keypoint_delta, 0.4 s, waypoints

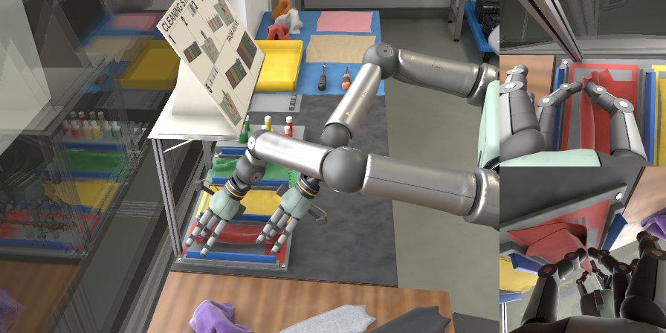R -11 1041 1147, -62 76 -19, -14 -35 -93, 0, tips 0 -3 143, 23 85 142, 0 14 147, -23 88 141. L -194 1035 1156, -60 79 -12, 13 24 96, 1, tips 0 11 144, 23 -86 141, 0 -7 145, -23 -87 141. Base. Camera 1097, -4 58 81, 100 7 0

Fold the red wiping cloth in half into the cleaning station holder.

R499500499500500501500500501t500502499i500500500m500492497r500505496 L500502499499497495500499504t500498499i500501500m500503499r500500499 B500500500
